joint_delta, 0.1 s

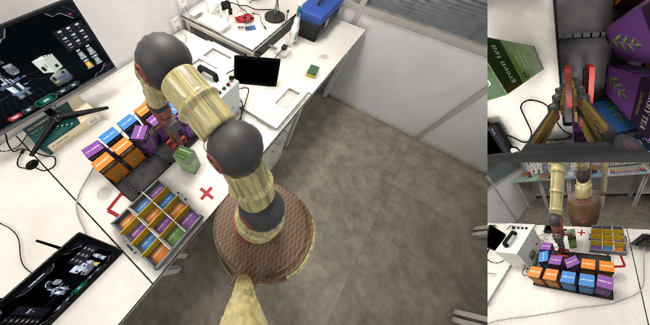R joints 16 26 35 85 0 34 80, 597 -160 89, 1 0 -100, 99 -10 1, 11. Torso joints 234. Base. Camera 14 135 955, 23 -38 -90, -85 -53 0

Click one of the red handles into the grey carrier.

R477446491535500529521489 B500500500
